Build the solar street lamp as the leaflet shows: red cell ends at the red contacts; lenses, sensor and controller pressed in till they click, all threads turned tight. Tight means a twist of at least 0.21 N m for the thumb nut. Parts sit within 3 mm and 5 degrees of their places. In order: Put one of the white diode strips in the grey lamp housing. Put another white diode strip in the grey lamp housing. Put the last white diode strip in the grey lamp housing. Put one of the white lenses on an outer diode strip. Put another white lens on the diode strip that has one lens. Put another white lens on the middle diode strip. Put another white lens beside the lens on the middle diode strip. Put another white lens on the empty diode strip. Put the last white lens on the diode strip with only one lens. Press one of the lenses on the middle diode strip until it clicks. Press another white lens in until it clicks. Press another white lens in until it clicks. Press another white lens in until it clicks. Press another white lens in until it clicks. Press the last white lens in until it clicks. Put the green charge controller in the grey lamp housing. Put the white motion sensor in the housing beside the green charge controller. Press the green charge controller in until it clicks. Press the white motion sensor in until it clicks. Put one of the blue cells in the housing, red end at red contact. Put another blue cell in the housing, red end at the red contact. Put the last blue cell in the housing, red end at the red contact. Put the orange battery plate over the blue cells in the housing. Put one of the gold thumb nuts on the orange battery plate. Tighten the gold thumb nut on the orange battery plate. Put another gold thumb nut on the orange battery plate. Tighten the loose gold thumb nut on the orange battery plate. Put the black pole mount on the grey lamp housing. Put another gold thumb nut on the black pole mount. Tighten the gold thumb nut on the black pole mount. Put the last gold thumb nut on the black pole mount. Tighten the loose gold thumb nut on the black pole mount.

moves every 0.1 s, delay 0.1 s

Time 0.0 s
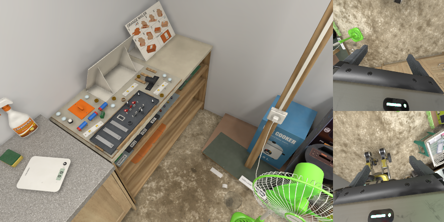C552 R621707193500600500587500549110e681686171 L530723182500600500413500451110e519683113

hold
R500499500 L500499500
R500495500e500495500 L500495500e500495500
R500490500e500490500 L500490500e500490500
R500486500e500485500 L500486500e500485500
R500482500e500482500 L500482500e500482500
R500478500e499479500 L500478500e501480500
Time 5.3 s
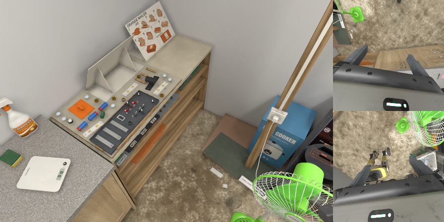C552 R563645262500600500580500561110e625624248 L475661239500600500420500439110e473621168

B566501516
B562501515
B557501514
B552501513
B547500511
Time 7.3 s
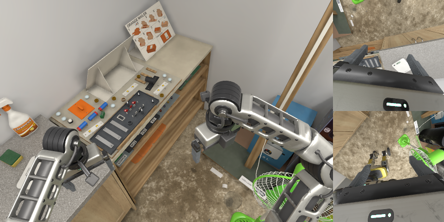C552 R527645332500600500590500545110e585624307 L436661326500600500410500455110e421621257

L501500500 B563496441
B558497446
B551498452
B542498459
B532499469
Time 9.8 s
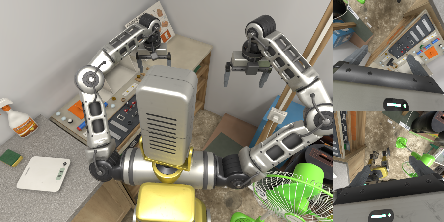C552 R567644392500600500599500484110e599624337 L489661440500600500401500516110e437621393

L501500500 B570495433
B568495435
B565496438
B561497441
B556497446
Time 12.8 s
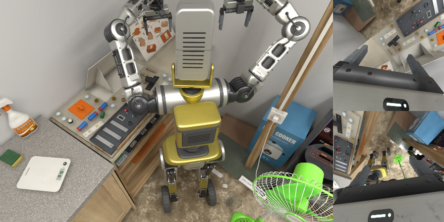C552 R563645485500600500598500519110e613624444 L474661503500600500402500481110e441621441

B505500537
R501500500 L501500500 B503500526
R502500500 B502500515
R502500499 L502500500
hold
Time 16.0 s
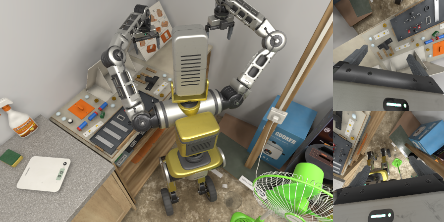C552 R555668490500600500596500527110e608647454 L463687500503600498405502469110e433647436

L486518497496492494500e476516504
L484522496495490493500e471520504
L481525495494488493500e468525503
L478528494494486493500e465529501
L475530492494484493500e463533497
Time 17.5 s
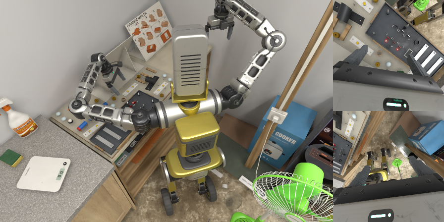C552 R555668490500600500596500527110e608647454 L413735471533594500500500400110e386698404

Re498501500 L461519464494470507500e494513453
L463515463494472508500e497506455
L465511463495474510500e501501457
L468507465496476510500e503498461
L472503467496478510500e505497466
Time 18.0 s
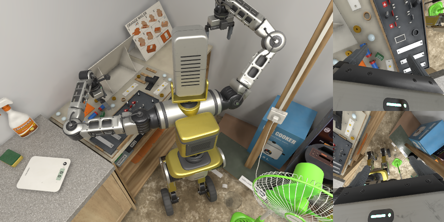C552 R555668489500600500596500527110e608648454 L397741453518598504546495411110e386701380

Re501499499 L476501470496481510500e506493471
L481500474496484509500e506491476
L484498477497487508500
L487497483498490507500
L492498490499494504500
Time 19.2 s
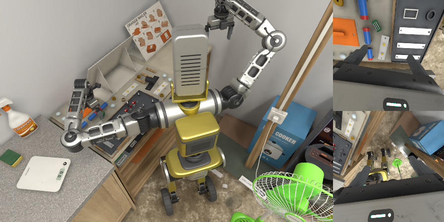C552 R555668490500600500596500527110e608647454 L386740438500600500571500430110e390697367

L489490492500500500460
L474497481
L462510472
L461528471500500500468
L468541477
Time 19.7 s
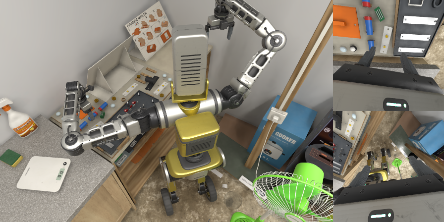C552 R555668489500600500596500527110e608647454 L374741428500600500571500430055e394694358

L479545485
L489541492
L496529497
L500517500
L501508500
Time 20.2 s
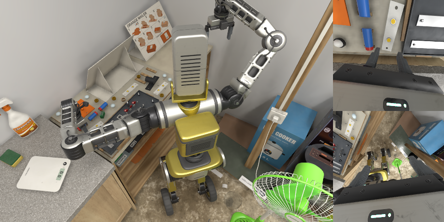C552 R555668490500600500596500527110e608647454 L366761422500600500571500430048e395693357

L501504500
L500502500
hold
hold
L500500501
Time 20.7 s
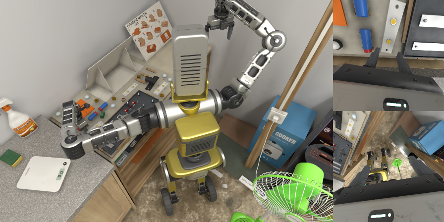C552 R555668490500600500596500527110e608647454 L367763422500600500571500430048e395693358

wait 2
L500493501
L500487502
L500494503
L500506504
L500509502
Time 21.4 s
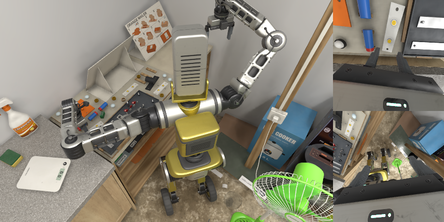C552 R555668490500600500596500527110e608647454 L367760423500600500571500430048e395693358

L500506501
L500503500
hold
hold
hold
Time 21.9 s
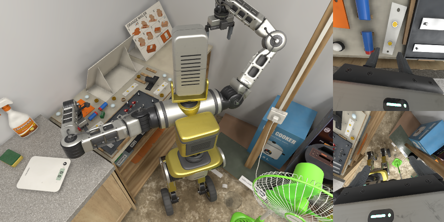C552 R555668490500600500596500527110e608647454 L367763424500600500571500430048e394693359

hold
L500510499
L500519499
L500521499
L500518500
L500511500
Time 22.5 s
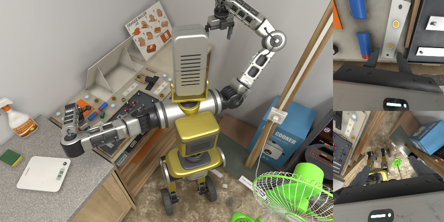C552 R555668490500600500596500527110e608647454 L367771424500600500571500430048e393694360

hold
hold
hold
L500500500500500500460
L500500500500500500460
L500500500500500500460
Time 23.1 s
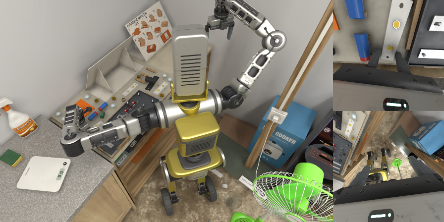C552 R555668490500600500596500527110e608647454 L367772423500600500571500430035e393694361

L500500500500500500490
L500500500500500500490
L500500500500500500490
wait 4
L500491500
L501482499500502500500
L507474497500511500500
L512471494500523500500
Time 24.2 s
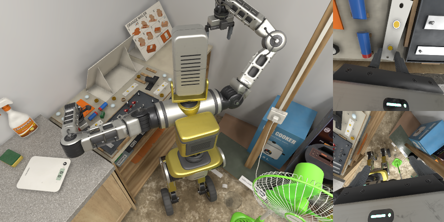C552 R555668490500600500596500527110e608647454 L368763423500600500562500422035e395692358

L517477491500533500500e509497484
L520485489500539500500
L521492488500541500500
L521495488500541500500
L521498488499541499500
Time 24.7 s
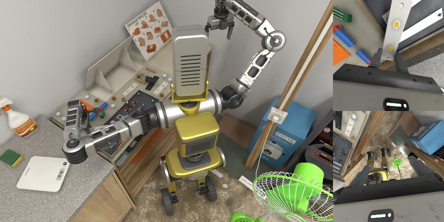C552 R555668490500600500596500527110e608647454 L378757418499600501502501400035e401689350

L521500488499541499500e509499488
L519504489500536500500e509500489
L515506492500529500500e507499491
L509508495500518500500
L504510498500509499500
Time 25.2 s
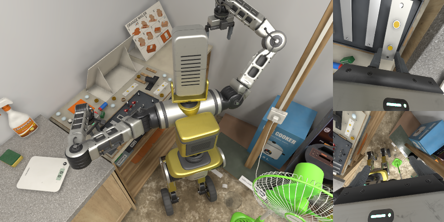C552 R555668490500600500596500527110e608647454 L387760413500600500445500416035e405688345

L501508499
L500505500
hold
L500501500
L500501500500500501500
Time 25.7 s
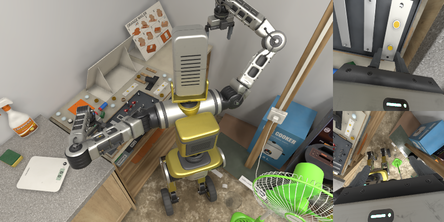C552 R555668490500600500596500527110e608647454 L388762413500600500444500417035e405688345

hold
hold
hold
L499501500
L499503500500501499500
L499507500
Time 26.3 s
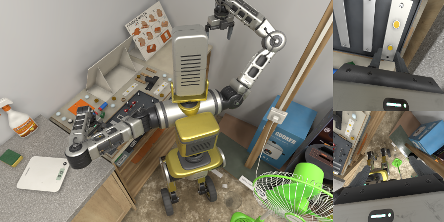C552 R555668490500600500596500527110e608647454 L387763413500600500443500418035e404688345

L500509500
L500510500
L500509500
L500506500
hold
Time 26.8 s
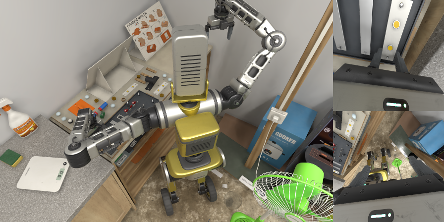C552 R555668490500600500596500527110e608647454 L387767413500600500443500418035e403689347

hold
L500502500500500500513
L500501500
L500500500
L500497501
L501489503500498500500
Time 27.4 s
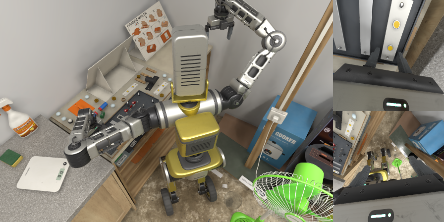C552 R555668490500600500596500527110e608647454 L387767413500600500443500418048e403689347

L504482510500495500500
L511478529500487500500
L519479548500478500500
L524483559500473500500
L526488562500471500500
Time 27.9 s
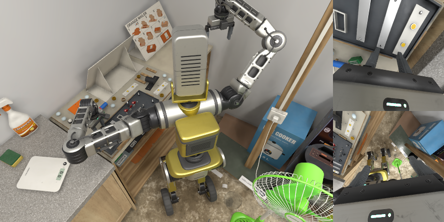C552 R555668490500600500596500527110e608647454 L394756432500600500469500405048e394694360

L526492564500470500500
L525495564500470500500
L526497565500471500500e493524573
L527498565501471500500
L526499565501470501500
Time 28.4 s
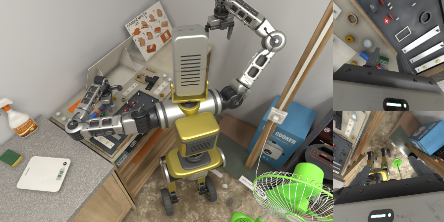C552 R555668490500600500596500527110e608647454 L405753464500600500518500402048e386707399

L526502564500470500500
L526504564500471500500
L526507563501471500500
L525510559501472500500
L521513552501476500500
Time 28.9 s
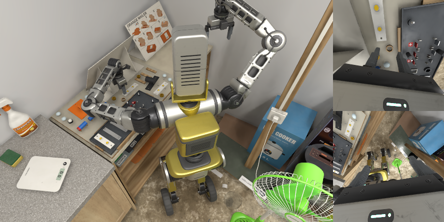C552 R555668490500600500596500527110e608647454 L419756501501600499571499429048e398713434

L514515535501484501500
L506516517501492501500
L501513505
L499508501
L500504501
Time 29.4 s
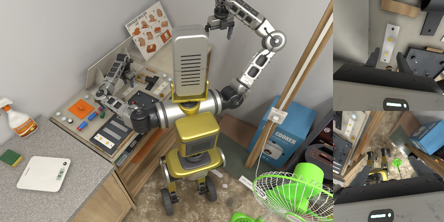C552 R555668490500600500596500527110e608647454 L422762511500600499581500441048e405715442

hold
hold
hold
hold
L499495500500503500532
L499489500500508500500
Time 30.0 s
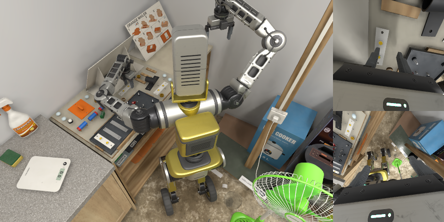C552 R555668490500600500596500527110e608647454 L422762511500600500580500440063e405715442

L497488501500520500500
L495491501500532500500
L493495501500538500500
L493497502500541500500
L493498502500542500500
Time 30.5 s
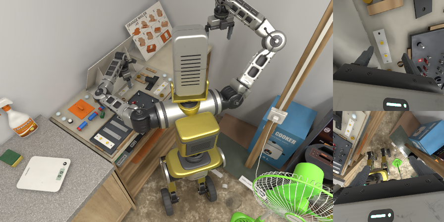C552 R555668490500600500596500527110e608647454 L419757512500600500527500404080e404712442

L493499502500542500500
L493500502500542500500
L493501502500542500500
L494502502500538500500
L495504501500531500500
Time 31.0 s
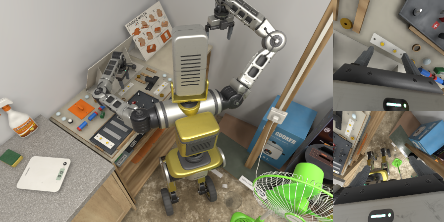C552 R555668490500600500596500527110e608647454 L415758513500600500455500411080e404710442

L497507501500520500500
L498509500500510500500
L500507500
L500504500
L500503500500500500500
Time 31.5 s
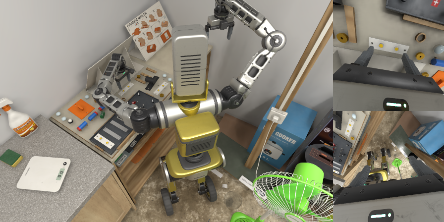C552 R555668490500600500596500527110e608647454 L415761513500600500443500418080e404711442

hold
hold
hold
hold
L500510499
L500519499
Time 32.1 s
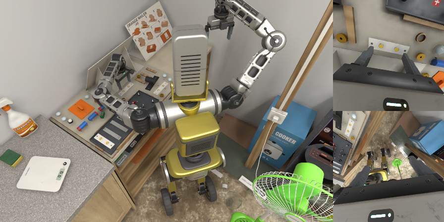C552 R555668490500600500596500527110e608647454 L415763513500600500443500418080e404712441

L500522499
L500517499
L500510499
L500503500
hold
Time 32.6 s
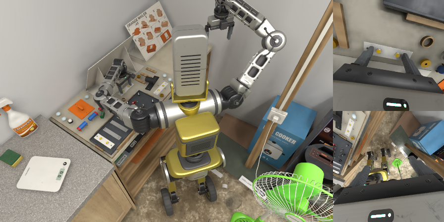C552 R555668490500600500596500527110e608647454 L415771512500600500443500418080e404715441

hold
L500500500500500500482
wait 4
L500500500500500500494
hold
hold
L500491498500499500500
L499480494500497500500
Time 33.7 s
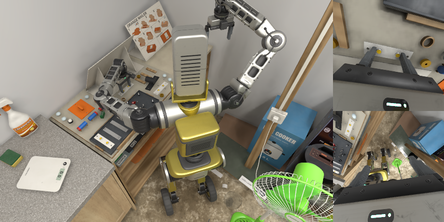C552 R555668490500600500596500527110e608647454 L415769512500600500443500418067e404715441

L497471478500489500500
L494469459500480500500
L492473445500473500500
L491480439499470499500
L491487436499469499500
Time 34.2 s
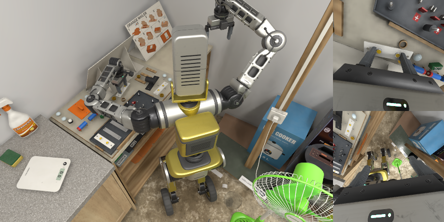C552 R555668490500600500596500527110e608647454 L413756493499600501472501404067e391710421

L491491435499468499500
L491493434499468500500
L491495434499468500500
L491498434499467499500
L490501434499467499500
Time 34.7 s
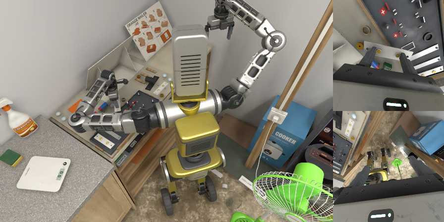C552 R555668490500600500596500527110e608647454 L409752455499600501536501407067e386704387

L490504434499468500500
L491506435500469500500e523476426
L492509442500471500500e528481434
L494513453500476499500e529483449
L496515471499486499500e519487470
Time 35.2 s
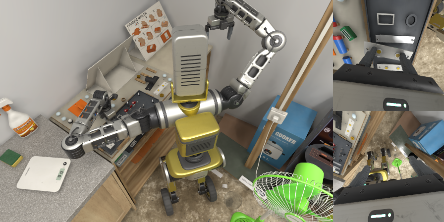C552 R555668489500600500596500527110e608647454 L406755425500600501577501436067e399692351

L498514487499494500500e507496490
L499509497
L500506500
L500503500
hold
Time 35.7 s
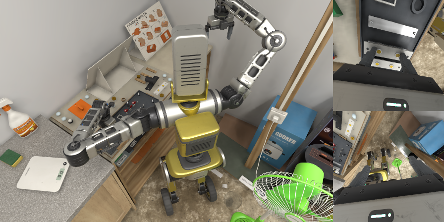C552 R555668490500600500596500527110e608647454 L406761420500600500582500443067e401691349

hold
L500500500
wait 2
L500502500
L499504500
L499507500
L500509500
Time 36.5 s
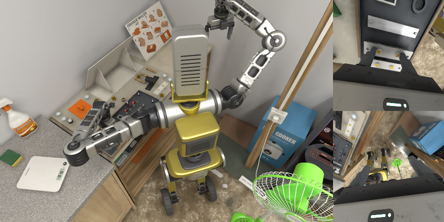C552 R555668490500600500596500527110e608647454 L405763420500600500582500443067e400691350

L500510500
L500510500
hold
L500503500
hold
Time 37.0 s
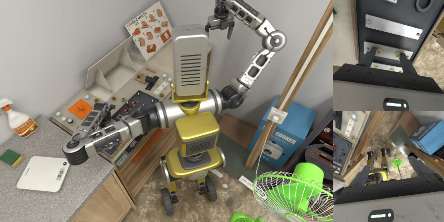C552 R555668490500600500596500527110e608647454 L405766420500600500582500443067e400691350

hold
L500502500500500500510
L500501500500500500507
L500500500
L501498500
L503491502
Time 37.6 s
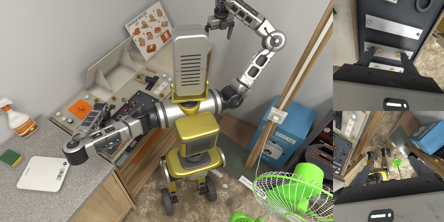C552 R555668490500600500596500527110e608647454 L405765420500600500582500443074e400691350

L506483508
L518480522
L530481537
L538485546
L541489549
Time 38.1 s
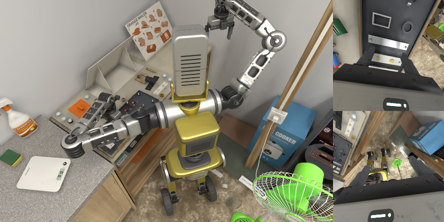C552 R555668490500600500596500527110e608647454 L417756434500600500582500443074e390698367

L541493549
L542495550
L542496551500501500500e506519582
L543497551e515512578
L543499550501501500500
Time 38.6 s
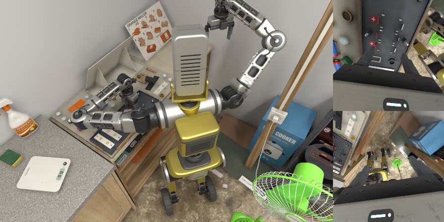C552 R555668490500600500596500527110e608647454 L440753465500600499582500443074e388709412

L542500550
L542502550
L543504550
L543505550
L541507549501501499500
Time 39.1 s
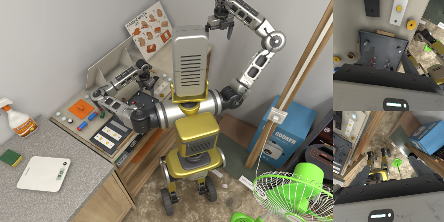C552 R555668490500600500596500527110e608647454 L462755493500600499582500442074e406712444

L536511544
L530514536501501500500
L519515523
L508514510
L501510503
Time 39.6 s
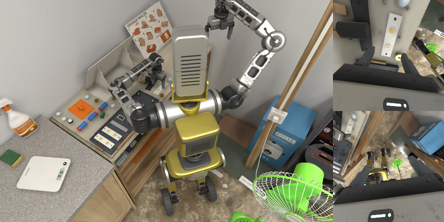C552 R555668490500600500596500527110e608647454 L472761507499600500581501442074e422714456

L499506501
L499504500
hold
hold
hold
hold
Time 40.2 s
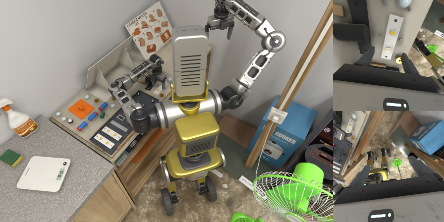C552 R555668490500600500596500527110e608648454 L472763507500600500581500442074e421715456

L504492505500500500474
L509485511
L520487526
L529496537
L524505530
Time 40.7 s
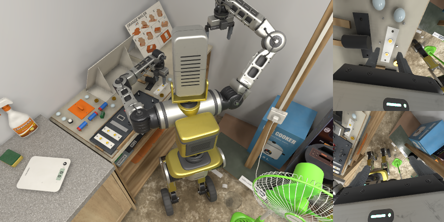C552 R555668490500600500596500527110e608647454 L479758517500600500581500442048e433711463

L513511517
L505511507
L502508502
hold
L500502500
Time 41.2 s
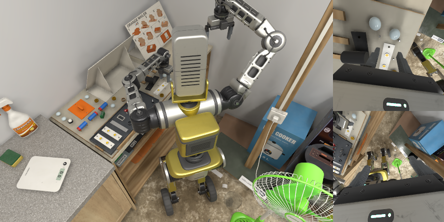C552 R555668490500600500596500527110e608647454 L483762522500600500581500442048e439712464

hold
hold
hold
L496492496
L491485489
L479487475
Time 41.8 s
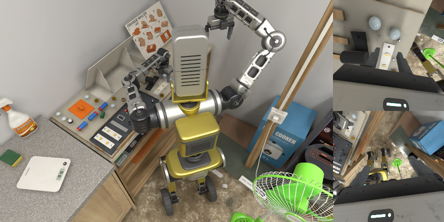C552 R555668490500600500596500527110e608648454 L482761521500600500581500442048e436711464

L471495463
L475505469
L486511482
L495511493
L499508498
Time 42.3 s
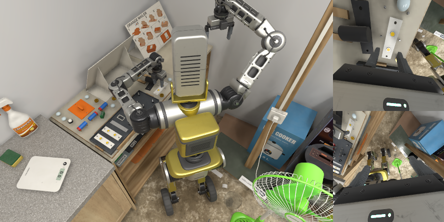C552 R555668490500600500596500527110e608648454 L472761507500600501581501442048e421714456

hold
L500502500
hold
hold
hold
L501510499
